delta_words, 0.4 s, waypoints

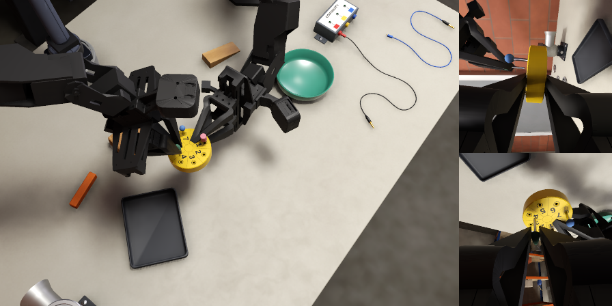R -52 623 303, 53 85 -2, 7 -2 100, 9. L -20 667 337, -58 3 -81, 5 100 0, 17. Camera 807, 4 90 43, 100 -4 0

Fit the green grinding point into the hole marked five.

R left 12 down 2 away 7 tipaway 0 close 1 L close 4
